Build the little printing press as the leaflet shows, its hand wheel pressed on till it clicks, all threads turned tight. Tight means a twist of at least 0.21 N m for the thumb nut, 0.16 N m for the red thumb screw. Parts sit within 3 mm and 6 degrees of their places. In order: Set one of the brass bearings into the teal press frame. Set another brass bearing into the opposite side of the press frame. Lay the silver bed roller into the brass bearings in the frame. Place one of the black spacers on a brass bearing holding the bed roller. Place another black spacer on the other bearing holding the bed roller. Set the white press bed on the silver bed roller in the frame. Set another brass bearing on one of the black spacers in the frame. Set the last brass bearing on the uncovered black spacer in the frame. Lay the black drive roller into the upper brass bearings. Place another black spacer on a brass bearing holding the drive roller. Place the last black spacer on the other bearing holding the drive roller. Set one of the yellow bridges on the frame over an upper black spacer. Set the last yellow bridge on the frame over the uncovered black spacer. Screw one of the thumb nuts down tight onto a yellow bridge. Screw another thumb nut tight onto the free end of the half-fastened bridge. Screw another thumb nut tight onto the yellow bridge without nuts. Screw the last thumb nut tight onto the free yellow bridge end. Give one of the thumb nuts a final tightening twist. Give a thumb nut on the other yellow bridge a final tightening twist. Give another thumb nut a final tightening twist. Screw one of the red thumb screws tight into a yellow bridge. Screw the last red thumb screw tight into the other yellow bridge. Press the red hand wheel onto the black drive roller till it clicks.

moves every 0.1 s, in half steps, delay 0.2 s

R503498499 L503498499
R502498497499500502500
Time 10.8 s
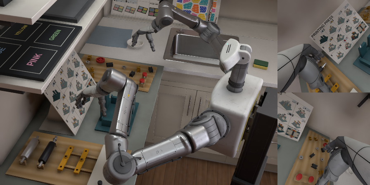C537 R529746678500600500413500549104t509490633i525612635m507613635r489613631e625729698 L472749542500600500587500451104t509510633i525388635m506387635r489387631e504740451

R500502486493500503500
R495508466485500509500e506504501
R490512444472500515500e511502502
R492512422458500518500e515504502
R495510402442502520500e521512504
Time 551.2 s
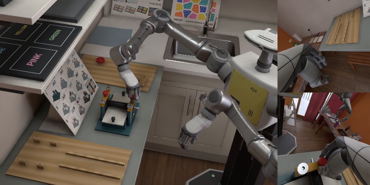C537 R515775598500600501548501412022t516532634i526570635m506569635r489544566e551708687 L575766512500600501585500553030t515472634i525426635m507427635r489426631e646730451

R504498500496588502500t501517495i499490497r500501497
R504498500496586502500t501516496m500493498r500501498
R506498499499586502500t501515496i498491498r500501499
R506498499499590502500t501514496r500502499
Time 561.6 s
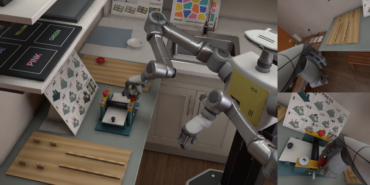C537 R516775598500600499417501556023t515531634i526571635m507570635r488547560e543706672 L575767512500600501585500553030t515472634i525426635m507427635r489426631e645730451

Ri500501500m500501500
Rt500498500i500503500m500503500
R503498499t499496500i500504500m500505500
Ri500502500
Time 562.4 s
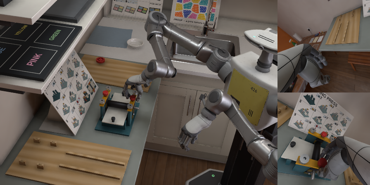C537 R516775598500600500412500548034t514525634i526575635m507576635r488546561e543707673 L575766512500600501585500553030t515472634i525426635m507427635r489426631e645730451

hold
Rr500498504
R502498501500478500500r500499502
R503498499500432500500e531506560
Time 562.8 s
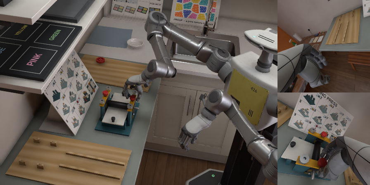C537 R516775598500600500412500548035t514525634i526576635m507576635r489545568e543707673 L575766512500600501585500553030t515472634i525426635m507427635r489426631e645730451

R503498502498398499500
R506496506498384499500
R504496505497382501500
R503496502497384501500
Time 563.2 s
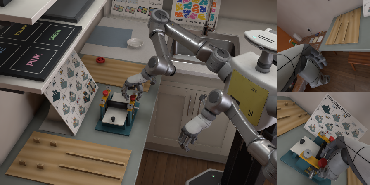C537 R516775598501600501400501507035t514525634i526576635m507576635r489543571e549708684 L575767512500600501585500553030t515472634i525426635m507427635r489426631e645730451

R500496500497392501500
R499496497494404501500
R501494498494426501500t501504500i500498500m500498500
R501494498496462500500t501506500i500494500m500494500
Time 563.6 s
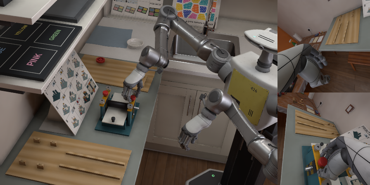C537 R516775598500600502428502430035t514525634i526576635m507576635r489543571e562709699 L575766512500600500585500553030t515472634i525426635m507427635r489426631e646730451

R503494499497488501500i500491500m500491500
Rt501505500i500496500m500495500
R503498499500500500500t500501500i499500500m500501500
Rt501513496i499495498m500495497r500500499
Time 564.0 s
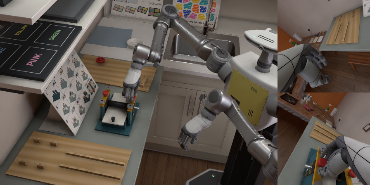C537 R516775598500600500456499410025t515529635i526571635m507570635r489543571e563708700 L575767512500600501585500553030t515472634i525426635m507427635r489426631e646730451

Rt503526491i498487496m499488495r500500497
Rt504537484i498481493m499482492r500500497
R503498499500510500500t504536485r500500497
R503498499500532500500t504536485r500500497
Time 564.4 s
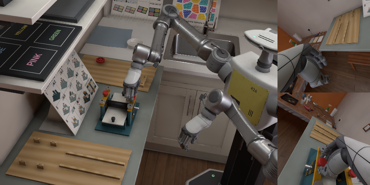C537 R516775598500600500456500410022t515531634i526570635m507569635r489544570e563708700 L575766512500600500585500553030t515472634i525426635m507427635r489426631e645730451

R504498498500550500500t504536484r500500497
R506498499500558500500t504535485i496482494m499485493r500500497e489498488
R504498498500550500500t503533486i496483494m499485494r500501497
R504498498500528500500t503532487m500486494r500501497
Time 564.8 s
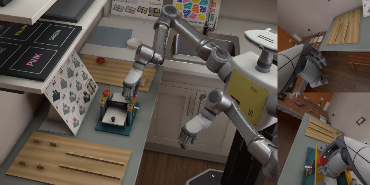C537 R516775598500600500443500418020t516532634i527569635m507568634r489544566e563709701 L575766512500600500585500553030t515472634i525426635m507427635r489426631e646730451

Rt503531488i496484495m500487495
Rt503530488i497485495m500488495r500501498
Rt502529489
R504498498502510501500t502527490i497486495m500489495r500501499
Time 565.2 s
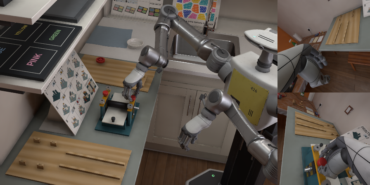C537 R516775598500600499422500437020t516532634i526569635m506568634r489545562e562708699 L575767512500600500585500553030t515472634i525426635m507427635r489426631e646730451

R505498496502528501500t502526491m500489496r499501499
R505498496500544500500t502526491
R505498496500550500500t502526491i497487496
R505498496500542500500t502526491
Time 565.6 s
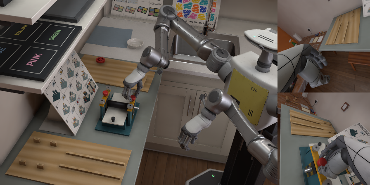C537 R516775598500600500415500447021t515532634i527569635m507568635r489546560e561708698 L575766512500600500585500553030t515472634i525426635m507427635r489426631e646730451

R504498498500524500500t502526490
R503498499t502526490i497488496
Rt502526491m499488495
Rt502528490m499487495
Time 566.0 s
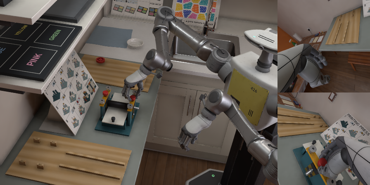C537 R516775598500600499405500468021t515531634i527568635m507569635r488546560e557709694 L575767512500600501585500553030t515472634i525426635m507427635r489426631e646730451

R503498499500506500500t502529489m499487494
R503498499500516500500t502529489
R503498499502522501500t502528489i497487495
R503498499502524501500t502529489
R503498499500522500500t502530489m500486494
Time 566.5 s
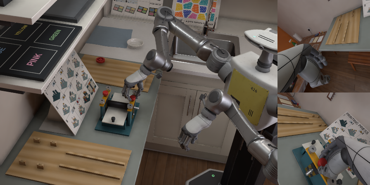C537 R516775598500600499404500473021t515532634i527568635m506569635r488546560e556709693 L575766512500600500585500553030t515472634i525426635m507427635r489426631e645730451

R502498501500514500500t503531488i496487495
Rt503531488m500484493
Rt503531488
Rt503532487i497486495
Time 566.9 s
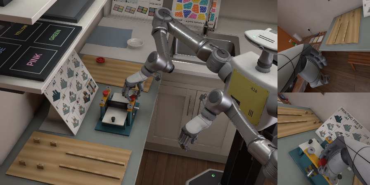C537 R516775598500600500401500486020t516532634i527567634m506570635r488546560e553709690 L575767512500600501585500553030t515472634i525426635m507427635r489426631e645730451

Rt501520494i498492498m500490497
Rt500503499i500498499m500498499
Rt500499500i500500499m499500500
Ri500501500m500501500
Rm500501500
Rt500500499i500501500m500501500
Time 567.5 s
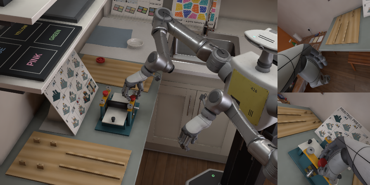C537 R516775598500600500401500486024t515529634i526569634m507570635r488546560e553709690 L575766512500600501585500553030t515472634i525426635m507427635r489426631e645730451

Rt500497500i500503500m500504500
Rt499495500i499506500m500505500r500498504
Ri499506500r501497507
Rt500498500i500503500r501497507
R504494498r500499506
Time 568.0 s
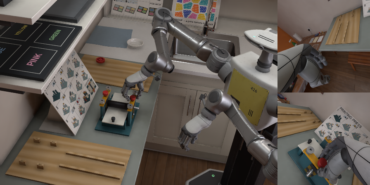C537 R516775598500600500401500487033t514526634i526574635m507576635r489545562e553709690 L575766512500600500585500553030t515472634i525426635m507427635r489426631e645730451

R504484498r500500504
R504472500r500501503
R504456500t500501500
R503452499e507480497
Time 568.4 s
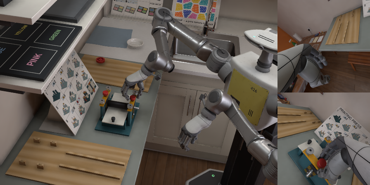C537 R516773598500600500401500487036t514525634i526576635m507576635r489543570e553708690 L575767512500600500585500553030t515472634i525426635m507427635r489426631e645730451

R503464499
R504476498
hold
hold
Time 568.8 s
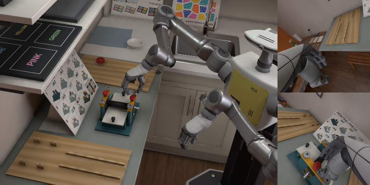C537 R516765598500600500401500487035t514525634i526576635m507576635r489544571e555705691 L575766512500600500585500553030t515472634i525426635m507427635r489426631e645730451

hold
Rt500499500i500501501
Rt499493502i500508503m500504501r500499503
Rt497482502i499521503m500515502r500497520
Rt495472500i499526500m500525501r498520549
Rt496473497i499523497m500529499r497557554
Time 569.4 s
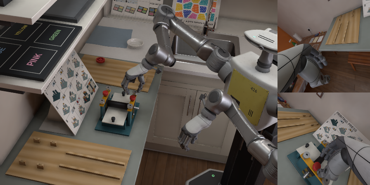C537 R516764598500600500401500487039t514523635i526579637m507577636r489543572e556705691 L575766512500600500585500553030t515472634i525426635m507427635r489426631e645730451

Ri499515497m500521498r498561535
Rr502541509
Rr502518499
Rr501511498
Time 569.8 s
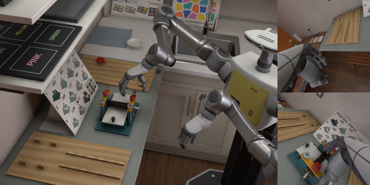C537 R516764598500600500401500487097t509494634i525607636m507607637r487580630e555705691 L575766512500600500585500553030t515472634i525426635m507427635r489426631e645730451

R501498506t501506501i500497501m499497500r500500499
R494498520500502500500t501509501i500494501m499494500r500493499
R485498543500506500500t502511501i500491500m500491500r500489500
R476500572500510500500t502510500i500490499m500490500r500489500
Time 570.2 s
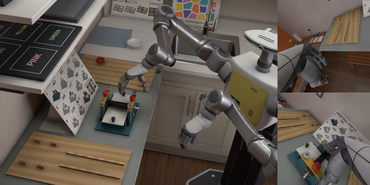C537 R516764598500600500401500486104t509492633i525612635m507612635r488610632e556705691 L575767512500600501585500553030t515472634i525426635m507427635r489426631e645730451

R465504596500516500500t501504500i500491499m500489500r500495500
R460506612500520500500t501504500i500496500m500495500r500496500
R457506617500522500500i500496500m500495500
R457506617502524501500t500506500i500496500m500499500r500499500
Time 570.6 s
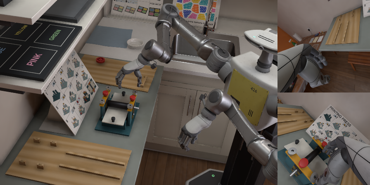C537 R510765613500600500400500494078t511505634i524598635m506599635r488597631e564706700 L575766512500600501585500553030t515472634i525426635m507427635r489426631e645730451

R456508614502526501500t500499500i500499500
R456508614502528501500t500499500i501500500m500499500
R457510617502528501500t500499500
R457510617501528503500
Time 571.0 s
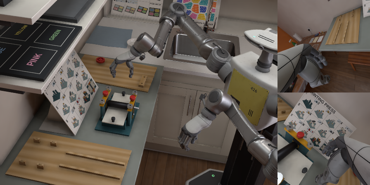C537 R500767638500600500401501511071t512508634i524594635m506596635r489595631e576708710 L575766512500600501585500553030t515472634i525426635m507427635r489426631e646730451

R457510617501528503500e517506511
R458510615502528501500e511510509
R456510614502526501500
R456512614502526501500
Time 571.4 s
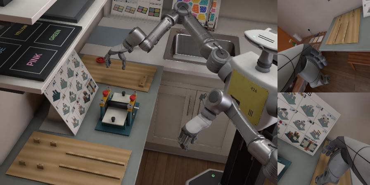C537 R490770663500600499405500532072t511507634i525594635m506595635r489595631e583708714 L575766512499600501585500553030t515472634i525426635m507427635r489426631e646730451

R458512615502528501500
R458514615501528503500
R455516616501526503500
R455518613502524501500
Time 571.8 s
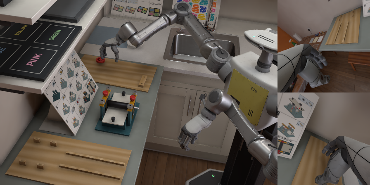C537 R480773688501600499413501550072t511507634i525594635m506595635r489595631e583709715 L575766512499600500585500553030t515472634i525426635m507427635r489426631e646730451

R456524612502524501500
R457530610503522502500
R462538599503518502500
R471548576502512504500
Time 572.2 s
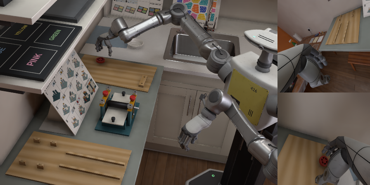C537 R470778714501600499424502565072t511507634i525594635m506595635r489595631e577710712 L575766512499600500585500553030t515472634i525426635m507427635r489426631e646730451

R481548549502508504500
R492538524
R500524504
hold
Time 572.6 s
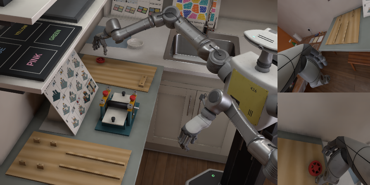C537 R463786730501600499430501572072t511507634i525595635m506595635r489595631e568713707 L575767512499600500585500553030t515472634i525426635m507427635r489426631e646730451

R502500497
hold
hold
hold
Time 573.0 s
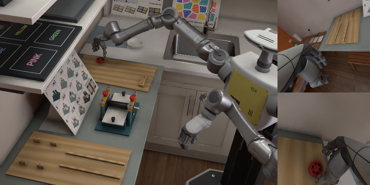C537 R462791732500600500431500572072t511507634i525595635m506595635r489595631e567714706 L575766512500600501585500553030t515472634i525426635m507427635r489426631e646730451

hold
R504496498
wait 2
R504508498
R504520498
R504534498
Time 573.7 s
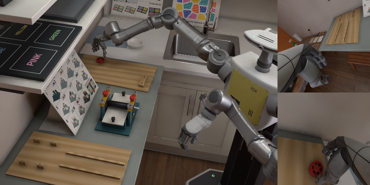C537 R462791732500600500431500572072t511507634i525595635m506595635r489595631e567714706 L575766512500600500585500553030t515472634i525426635m507427635r489426631e646730451

R504544498e476510485
R504544498
R501532498
R504522500
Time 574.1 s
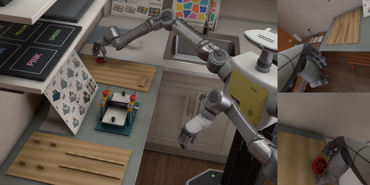C537 R462800731500600500431500572072t511507634i525595635m506595635r489595631e565716704 L575766512500600500585500553030t515472634i525426635m507427635r489426631e646730451

R504512498
hold
hold
hold
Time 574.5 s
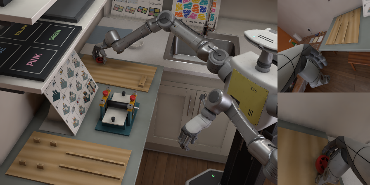C537 R462805731500600500431500572072t511507634i525595635m506595635r489595631e563717703 L575766512500600500585500553030t515472634i525426635m507427635r489426631e646730451

R504498500t500503500i499496500m500497500r500496500
Rt501504500i499494500m500495500r500495500
Rt501504500i500494500m500495500r500495500
Rt501504500i500495500m500495500r500495500
Rt501504500i500495500m500495500r500495500
Rt501504500i500495500m500495500r500495500
